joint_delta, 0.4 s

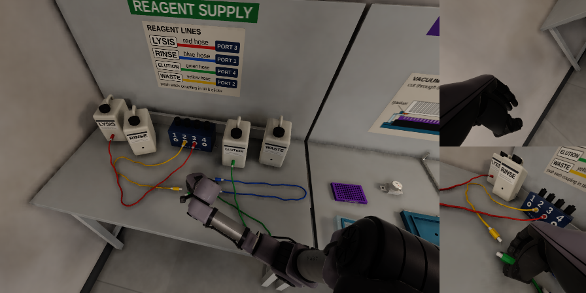R joints 4 9 94 -13 -62 48, 521 -380 866, 15 7 -99, 76 -65 7, 23, tips 15 28 125, 22 66 126, 5 66 125, -11 40 66, -27 38 59. L joints 10 15 125 0 -95 0, 481 373 1050, 5 26 -97, -100 -3 -6, 23, tips 15 -28 125, 22 -66 125, 5 -66 126, -11 -40 66, -27 -38 59. Torso joints 527. Base. Head -60 48. Camera 200 -68 1639, 34 -58 -74, -86 -50 0

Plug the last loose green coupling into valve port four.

R499500499499502501477t500507500i499491500m500492501r500500500l500499500 L500500500500500500501t500500500i500499500m500500500r500500500l500500500 B500500500 E501500
